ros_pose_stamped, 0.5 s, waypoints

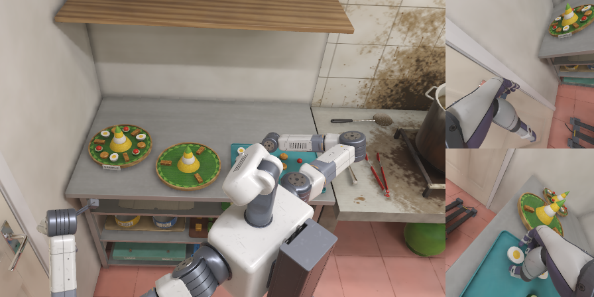R 399 -368 33, -1 -1 -100, 73 69 -1, 31, tips 15 15 124, 15 78 125, 6 43 74, -10 40 66, -21 40 59. L 492 386 245, 0 0 -100, -100 0 0, 96, tips 15 12 123, 21 -106 124, 4 -106 125, -13 -107 122, -28 -104 102. Base. Camera -299 550 1268, 49 -54 -68, -72 -70 4
right_pose: {position: {x: 0.3987, y: -0.3684, z: 0.0325}, orientation: {x: -0.395, y: -0.918, z: 0.003, w: 0.002}}
right_gripper: {position: 0.0306}
right_thumb: {thumb_x: 0.0151, thumb_y: 0.0152, thumb_z: 0.1244}
right_index: {index_x: 0.0147, index_y: 0.0783, index_z: 0.1250}
right_middle: {middle_x: 0.0064, middle_y: 0.0433, middle_z: 0.0739}
right_ring: {ring_x: -0.0100, ring_y: 0.0402, ring_z: 0.0660}
right_little: {little_x: -0.0211, little_y: 0.0395, little_z: 0.0593}
left_pose: {position: {x: 0.4917, y: 0.3857, z: 0.2449}, orientation: {x: 0.707, y: -0.707, z: 0.000, w: 0.000}}
left_gripper: {position: 0.0960}
left_thumb: {thumb_x: 0.0150, thumb_y: 0.0120, thumb_z: 0.1231}
left_index: {index_x: 0.0211, index_y: -0.1057, index_z: 0.1242}
left_middle: {middle_x: 0.0040, middle_y: -0.1062, middle_z: 0.1253}
left_ring: {ring_x: -0.0126, ring_y: -0.1069, ring_z: 0.1215}
left_little: {little_x: -0.0282, little_y: -0.1044, little_z: 0.1022}
base: {forward: 0.0000, left: 0.0000, turn_left: 0.000}

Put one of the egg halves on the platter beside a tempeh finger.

right_pose: {position: {x: 0.3987, y: -0.3684, z: 0.0235}, orientation: {x: -0.396, y: -0.918, z: 0.003, w: 0.001}}
right_gripper: {position: 0.0265}
right_thumb: {thumb_x: 0.0150, thumb_y: 0.0208, thumb_z: 0.1244}
right_index: {index_x: 0.0147, index_y: 0.0735, index_z: 0.1250}
right_middle: {middle_x: 0.0062, middle_y: 0.0434, middle_z: 0.0737}
right_ring: {ring_x: -0.0100, ring_y: 0.0404, ring_z: 0.0661}
right_little: {little_x: -0.0216, little_y: 0.0395, little_z: 0.0587}
left_pose: {position: {x: 0.4916, y: 0.3858, z: 0.2449}, orientation: {x: 0.707, y: -0.707, z: 0.000, w: 0.000}}
base: {forward: -0.0001, left: 0.0000, turn_left: 0.000}
